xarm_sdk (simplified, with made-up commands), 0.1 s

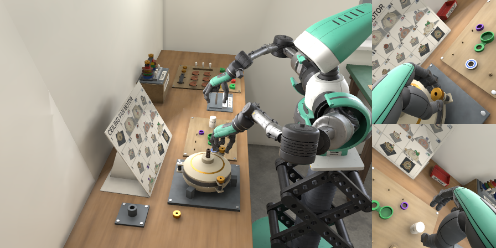R 448 -214 151, 0 1 -100, 100 1 0, 56, tips 15 11 124, 24 82 125, 7 82 126, -10 40 66, -21 39 60. L 410 97 102, 0 1 -100, -94 34 0, 19, tips 14 -30 124, 25 -64 126, 6 -63 125, -10 -42 56, -22 -41 51. Base. Camera 456 1283 926, 7 -85 -52, -99 -10 3
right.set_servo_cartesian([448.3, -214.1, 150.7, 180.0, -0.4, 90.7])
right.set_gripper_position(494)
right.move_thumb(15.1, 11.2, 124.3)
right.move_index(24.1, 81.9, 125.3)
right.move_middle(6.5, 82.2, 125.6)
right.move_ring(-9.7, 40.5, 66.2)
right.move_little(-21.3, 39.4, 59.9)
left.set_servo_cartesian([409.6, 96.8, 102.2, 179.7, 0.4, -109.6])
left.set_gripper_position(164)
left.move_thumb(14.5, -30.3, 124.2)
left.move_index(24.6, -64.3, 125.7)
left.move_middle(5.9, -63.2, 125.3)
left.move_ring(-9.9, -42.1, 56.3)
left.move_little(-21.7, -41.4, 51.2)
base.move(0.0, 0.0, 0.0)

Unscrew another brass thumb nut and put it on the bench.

right.set_servo_cartesian([447.9, -214.9, 150.5, 180.0, -0.4, 90.7])
right.set_gripper_position(496)
right.move_thumb(15.1, 11.3, 124.3)
right.move_index(24.1, 81.5, 125.2)
right.move_ring(-9.7, 40.5, 65.6)
right.move_little(-21.2, 39.4, 60.0)
left.set_servo_cartesian([407.8, 94.5, 102.9, 180.1, 0.1, -81.6])
left.set_gripper_position(32)
left.move_thumb(19.9, -47.1, 119.1)
left.move_index(22.5, -52.6, 122.3)
left.move_middle(6.1, -53.8, 121.7)
left.move_ring(-9.9, -43.1, 55.3)
left.move_little(-21.4, -41.4, 51.1)
base.move(0.0, -0.1, 0.0)
